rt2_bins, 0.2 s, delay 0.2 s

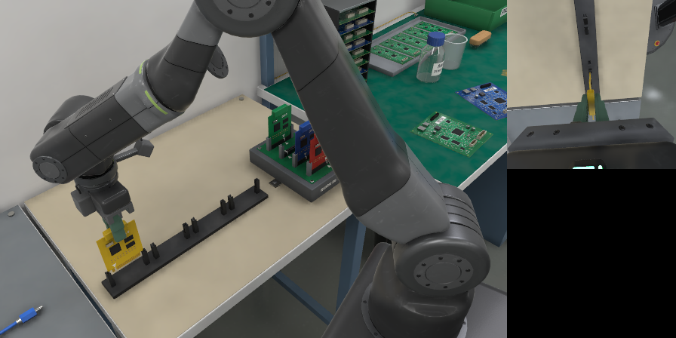R 551 169 130, 0 0 -100, -97 25 0, 11. Camera 13 491 733, 45 -62 -64, -83 -55 -5

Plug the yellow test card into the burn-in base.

0 122 97 145 128 128 128 255
